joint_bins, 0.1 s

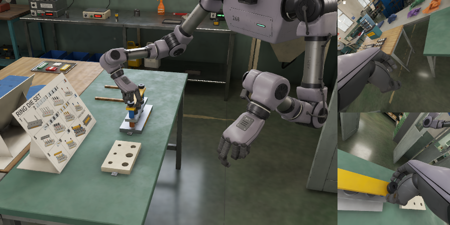R joints 8 34 83 67 -109 -114, 356 -422 152, 0 -1 -100, -44 90 -1, 39, tips 15 20 124, 23 74 125, 5 74 125, -11 41 66, -27 38 59. L joints -1 13 129 10 -91 8, 438 310 314, 0 0 -100, -100 0 0, 36, tips 15 -21 124, 23 -72 125, 5 -72 126, -11 -40 66, -27 -37 59. Torso joints 673. Base. Camera 1027 812 869, -51 -71 -48, -81 58 2

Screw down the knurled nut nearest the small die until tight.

127 129 129 130 130 130 96 128 129 128 128 126 128 128 125 128 128 128 128 128 128 128 128 128 128 128 128 128 96 128 128 128 128 128 128 128 128 128 128 128 128 128 128 128 128 128 128 128
